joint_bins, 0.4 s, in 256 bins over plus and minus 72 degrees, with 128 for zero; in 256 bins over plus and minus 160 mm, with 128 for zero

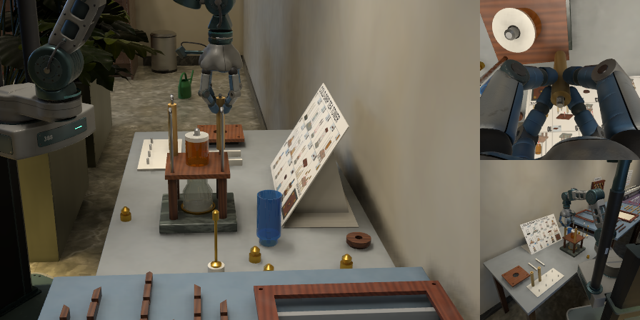R joints 4 -30 23 87 0 71 -49, 598 172 1000, 0 -1 -100, 26 96 -1, 16, tips 0 -17 157, 18 0 157, 0 18 157, -17 0 157. Torso joints 583. Base. Camera 1480 -1173 1459, -49 80 -35, 85 52 0

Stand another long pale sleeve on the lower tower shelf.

128 128 129 131 128 124 128 2 128 128 128 128 128 128 128 128 128 128 128 128 128 128 128 128
